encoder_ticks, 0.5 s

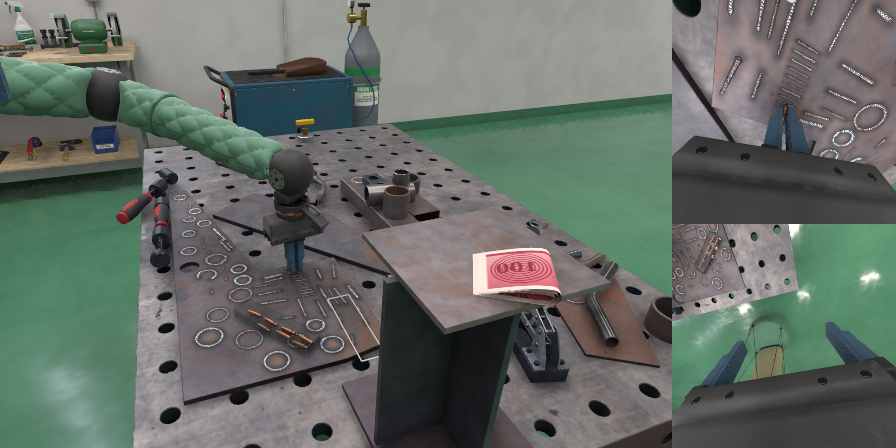R joints 91 64 -59 126 110 -115 66, 555 -323 496, 0 0 -100, 0 -100 0, 110. L joints 74 32 -89 84 77 -81 -28, 863 126 31, 0 0 -100, -99 -15 0, 7. Torso joints 661. Camera 675 -659 564, 29 83 -48, 94 -34 0
3086,2779,1379,3482,3304,738,2804,110,2894,2414,1032,3008,2925,1127,1729,7,661

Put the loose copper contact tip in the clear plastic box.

3087,2779,1379,3481,3305,737,2804,110,2915,2409,1046,3113,2927,1077,2000,0,660
